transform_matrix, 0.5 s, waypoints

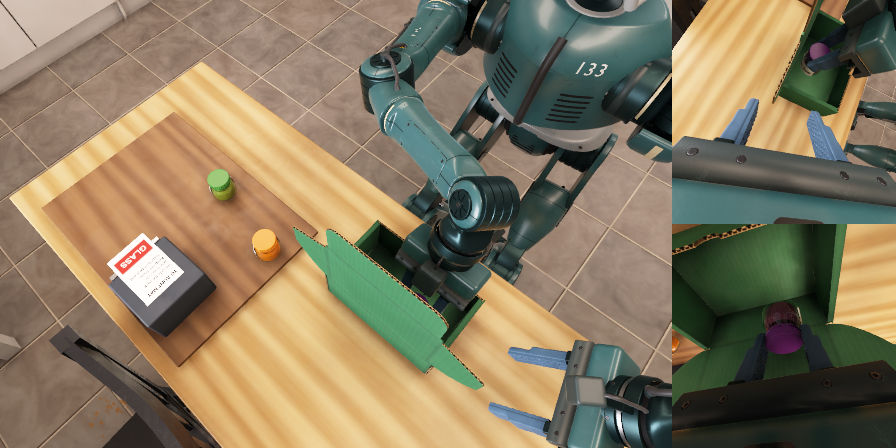R 588 71 124, 42 -1 -91, 3 100 0, 41. L 610 220 192, 14 -61 -78, -98 -22 0, 62. Base. Camera 786 123 741, -32 -33 -89, -66 75 -4
right matrix: -0.907 0.031 0.420 0.588 0.028 1.000 -0.013 0.071 -0.420 0.000 -0.908 0.124; gripper: 0.041
left matrix: 0.171 -0.976 0.136 0.610 -0.764 -0.218 -0.607 0.220 0.622 0.000 -0.783 0.192; gripper: 0.062
base: 0.000 0.000 0.000

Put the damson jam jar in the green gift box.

right matrix: -0.907 0.032 0.419 0.587 0.029 0.999 -0.014 0.071 -0.419 -0.001 -0.908 0.056; gripper: 0.031
left matrix: 0.171 -0.976 0.136 0.610 -0.764 -0.219 -0.607 0.220 0.622 0.000 -0.783 0.192
